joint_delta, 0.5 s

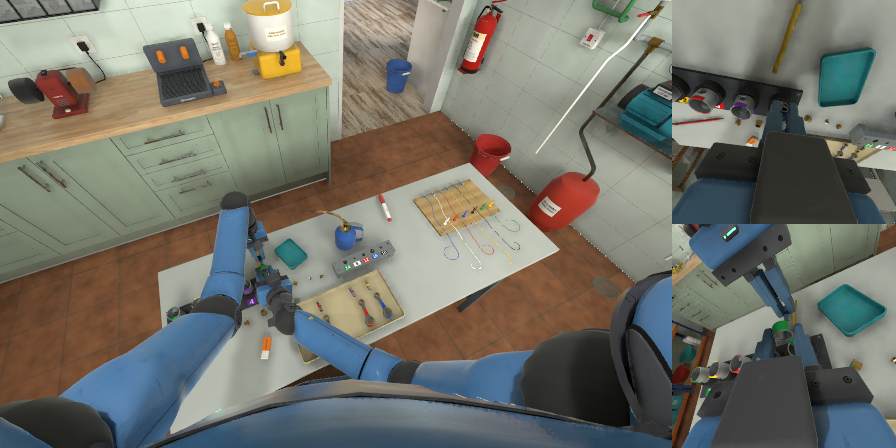R joints -53 5 75 -56 -29 83, 490 176 933, 81 41 -42, 30 -91 -30, 29. L joints 0 28 64 4 -102 19, 558 197 922, -19 -6 -98, 31 -95 0, 11. Torso joints 810. Base. Camera 102 -8 1725, 57 -6 -82, -11 -99 0

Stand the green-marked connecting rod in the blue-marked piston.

R499503485480506522496 L500500500500500500490 B500500500
